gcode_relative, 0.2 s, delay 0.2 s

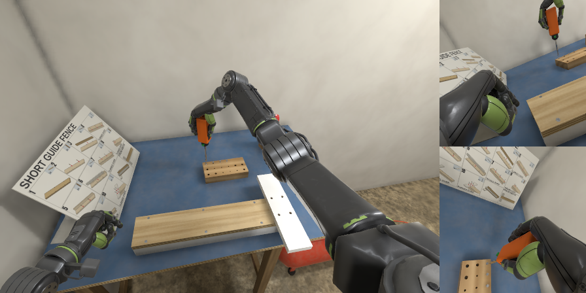R 684 -267 1010, 1 2 -100, 70 71 2, 35, tips 15 22 124, 21 71 125, 4 71 125, -12 70 121, -28 67 110. L 507 73 908, 30 -47 -83, -85 26 -46, 0, tips 21 -44 80, 17 -48 124, 6 -44 75, -10 -40 66, -22 -38 59. Base. Camera 101 -40 1447, 69 -35 -63, -45 -89 0

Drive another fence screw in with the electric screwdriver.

T1 G91 G1 X-2.1 Y1.4 Z-5.1 A0.0 B0.0 C0.0 S19.6
